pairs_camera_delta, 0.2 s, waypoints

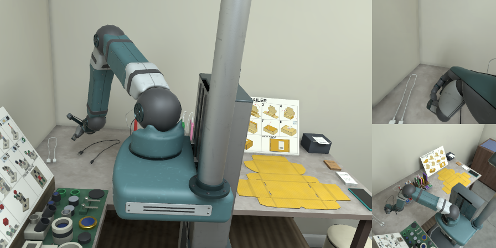R -496 61 1376, -69 64 35, 6 -43 90, 0, tips 17 39 106, 19 51 107, 6 44 68. Base. Camera 707, 10 -93 -37

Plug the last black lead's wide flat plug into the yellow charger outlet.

position x=-26 y=-9 z=+39 rotation rx=-0.5 ry=+0.5 rz=+2.6 thumb thumb_x=+0 thumb_y=+2 thumb_z=-1 index index_x=+0 index_y=-1 index_z=-1 middle middle_x=+0 middle_y=+0 middle_z=+0 | base forward=+0 left=+0 turn_left=+0.0
